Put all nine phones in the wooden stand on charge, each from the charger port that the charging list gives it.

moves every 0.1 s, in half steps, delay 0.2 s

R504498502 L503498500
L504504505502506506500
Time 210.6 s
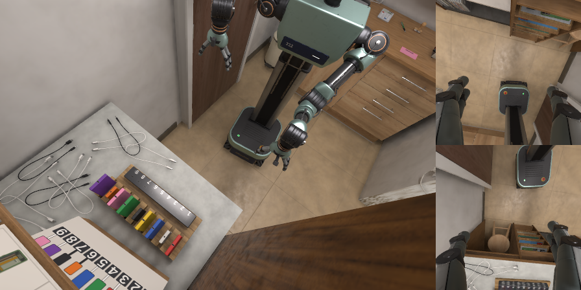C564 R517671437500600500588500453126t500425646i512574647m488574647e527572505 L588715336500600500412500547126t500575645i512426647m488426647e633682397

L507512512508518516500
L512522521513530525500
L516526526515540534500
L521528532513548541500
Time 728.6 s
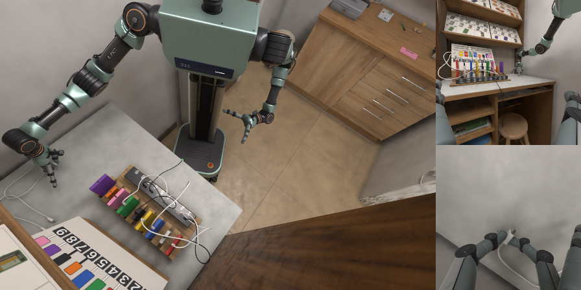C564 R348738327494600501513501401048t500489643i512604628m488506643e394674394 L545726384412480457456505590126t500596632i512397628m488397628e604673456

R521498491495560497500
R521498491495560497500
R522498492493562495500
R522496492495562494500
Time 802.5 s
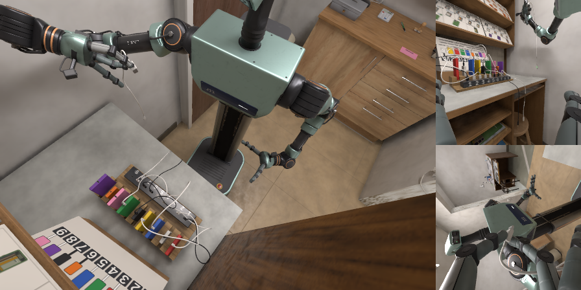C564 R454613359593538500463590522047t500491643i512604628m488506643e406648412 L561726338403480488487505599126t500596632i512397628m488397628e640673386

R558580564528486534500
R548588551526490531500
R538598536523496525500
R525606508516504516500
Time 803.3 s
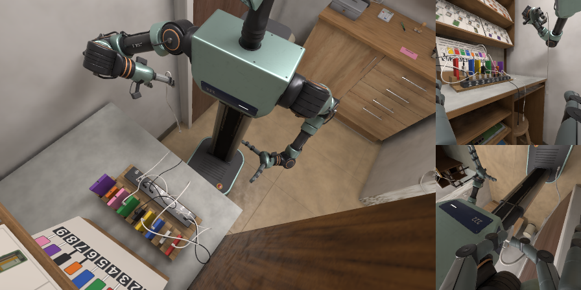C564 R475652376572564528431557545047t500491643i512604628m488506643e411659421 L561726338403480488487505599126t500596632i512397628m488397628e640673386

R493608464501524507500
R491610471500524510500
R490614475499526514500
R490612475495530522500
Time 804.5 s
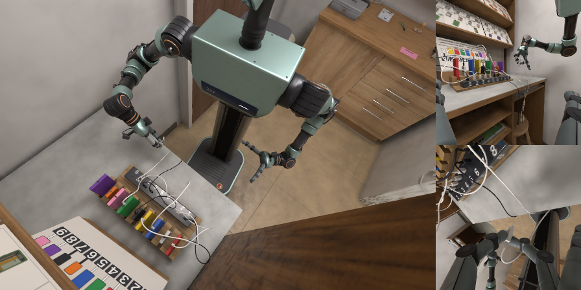C564 R461710345553581475465548581047t500491643i512604628m488506643e434682435 L561726338403480488487505599126t500596632i512397628m488397628e640673386

R410524429506544485500
R425542435504534486500
R448556444502520490500
R474556459502510496500
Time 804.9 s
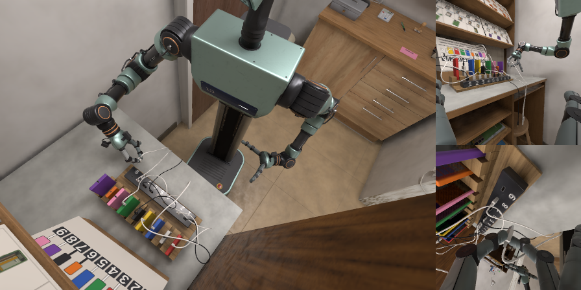C564 R438715327548577458504545589047t500491643i512604628m488506643e434685425 L561726338403480488487505599126t500596632i512397628m488397628e640673386

R493544480
R499524493
hold
R501498502
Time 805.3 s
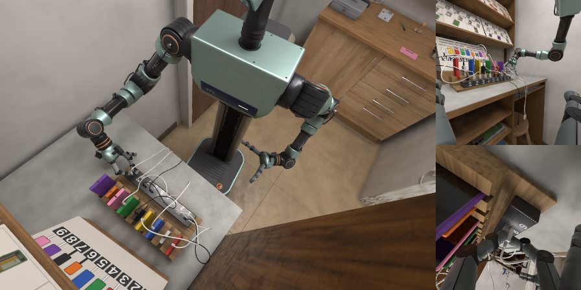C564 R430727318548576455515543589047t500491643i512604628m488506643e439691414 L561726338403480488487505599126t500596632i512397628m488397628e640673386

hold
hold
hold
hold
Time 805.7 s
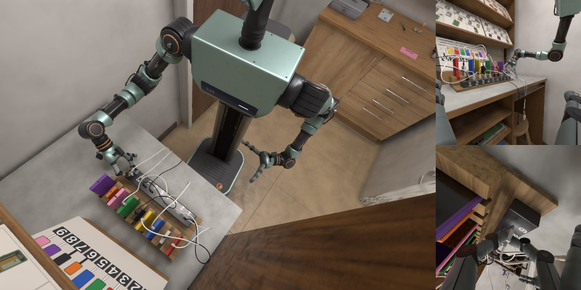C564 R430728318547576455515543589047t500491643i512604628m488506643e439692414 L561726338403480488487505599126t500596632i512397628m488397628e640673386

hold
hold
hold
hold
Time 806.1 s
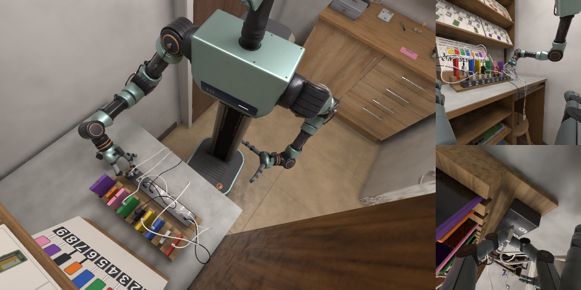C564 R430728318547576455515543589047t500491643i512604628m488506643e439692414 L561726338403480488487505599126t500596632i512397628m488397628e640673386

hold
hold
hold
hold
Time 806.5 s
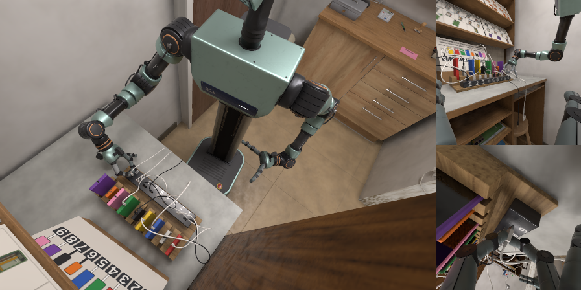C564 R430728318547576455515543589047t500491643i512604628m488506643e439692414 L561726338403480488487505599126t500596632i512397628m488397628e640673386

R499500498502496496500
R496502495505490493500
R496502493506488492500
R498502494508488491500
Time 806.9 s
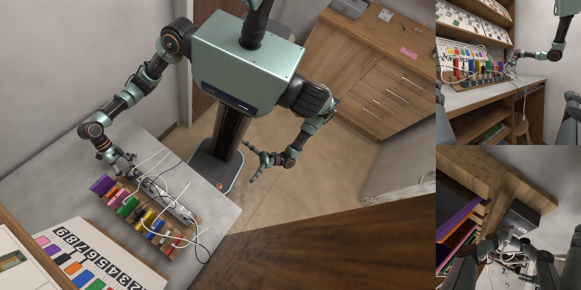C564 R430728317550575457514542590047t500491643i512604628m488506643e439692413 L561726338403480488487505599126t500596632i512397628m488397628e640673386

R499502496508488491500
R499500496505488493500
hold
R500498500502498499500
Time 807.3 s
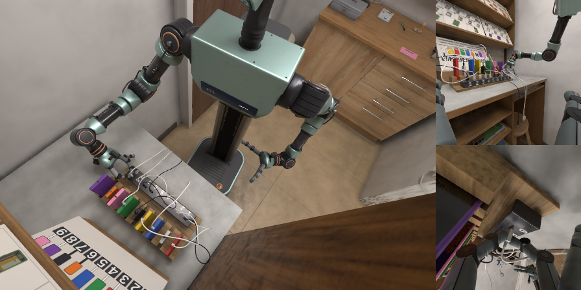C564 R430729316558574465509537592047t500491643i512604628m488506644e439691404 L561726338403480488487505599126t500596632i512397628m488397628e640673386

hold
hold
hold
hold
R501498502502500499500
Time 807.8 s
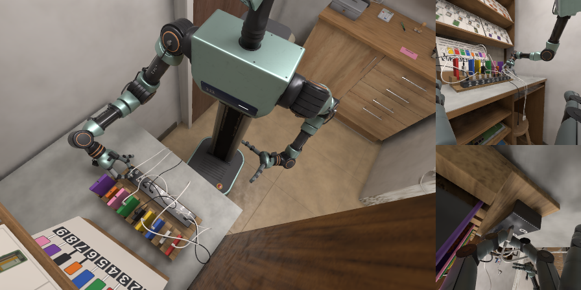C564 R429729316560573468506536593047t500491643i512604628m488506644e438691401 L561726338403480488487505599126t500596632i512397628m488397628e640673386

R501500502
R501504502
R501506502
R501508502
R501510502
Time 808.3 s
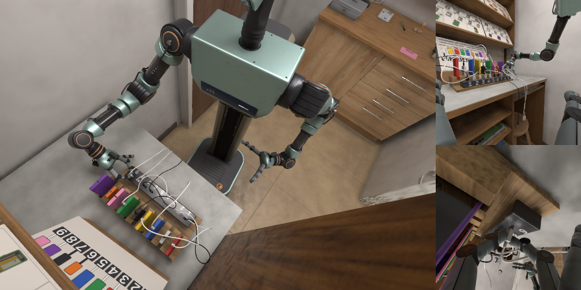C564 R429729316560573468507535593047t500491643i512604628m488506644e438691400 L561726338403480488487505599126t500596632i512397628m488397628e640673386

R501512502
R501514502
R501516502
R503520500t500499502
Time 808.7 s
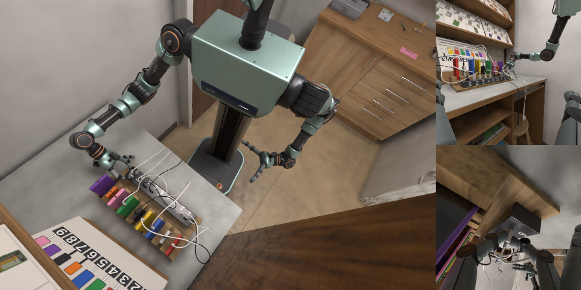C564 R430731316560573468506535593047t500491643i512604628m488506643e439691400 L561726338403480488487505599126t500596632i512397628m488397628e640673386

R503520500t500500501
Rt500502500
Rt500508497
Rt500513494
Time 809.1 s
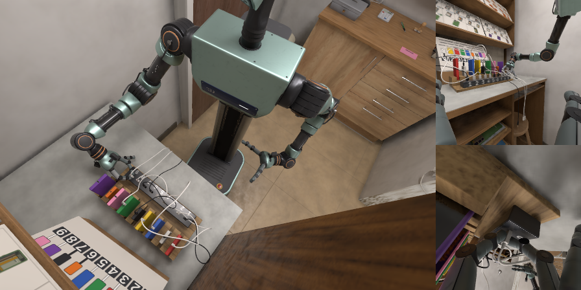C564 R430733316561573468506535593049t500487645i512604628m488503641e439691400 L561726338403480488487505599126t500596632i512397628m488397628e640673386

Rt500515493
R500504497
R500498497
R502498499
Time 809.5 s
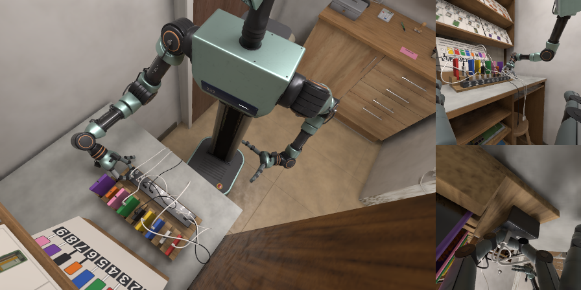C564 R430733316561573468506536593049t500488644i512604628m488503641e439692400 L561726338403480488487505599126t500596632i512397628m488397628e640673386

hold
R500500500
hold
Rt500496500m500509503
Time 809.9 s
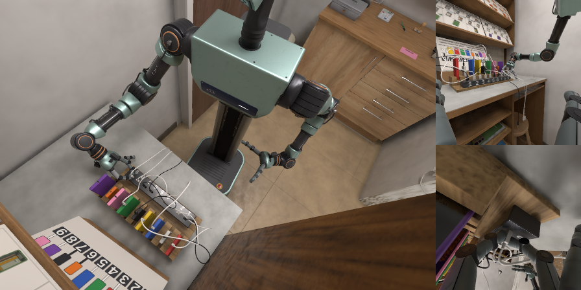C564 R430733316560573468506535593048t500489644i512604628m488504642e439692400 L561726338403480488487505599126t500596632i512397628m488397628e640673386

Rt500493500m500511501
Rt500490500m500510500
Rt500494500m500511500
Rt500501501m500510503
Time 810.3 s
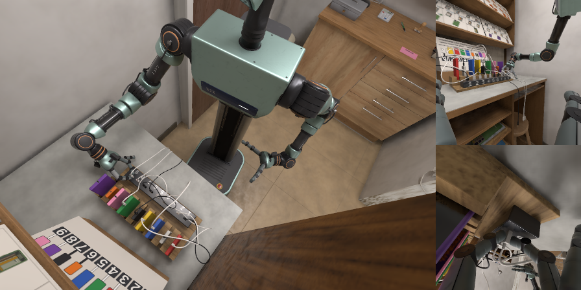C564 R430733316560573468507535593054t500486644i512604628m488510643e439692400 L561726338403480488487505599126t500596632i512397628m488397628e640673386

Rt500504501m500507503
Rm500504504
hold
Rm500504504
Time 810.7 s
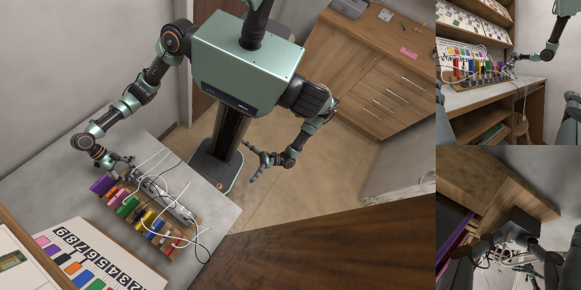C564 R430733316560573468507535593062t500481645i512604628m488518644e439691400 L561726338403480488487505599126t500596632i512397628m488397628e640673386

Rt500501500m500507504
R503502500m500511504
Rm500514503
Rm500516502
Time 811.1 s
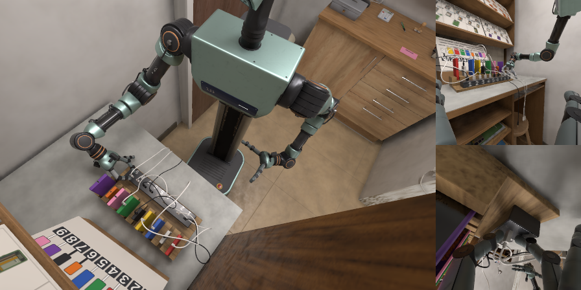C564 R429733316560573468506535593059t500484645i512604628m488518646e439691400 L561726338403480488487505599126t500596632i512397628m488397628e640673386

R501502504m500515501
R493490519m500515501
R481474539m500514501
R482452559497498500500m500505500
R493438573499494498500m500493500
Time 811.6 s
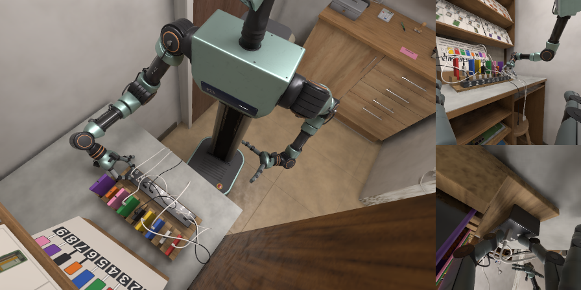C564 R429732317560573468507535593063t500485645i512604628m488527647e438691401 L561726338403480488487505599126t500596632i512397628m488397628e640673386

R528448578499482496500m500489499
R561466577499468493500m500490499
R577484571498462488500
R580494568498460486500
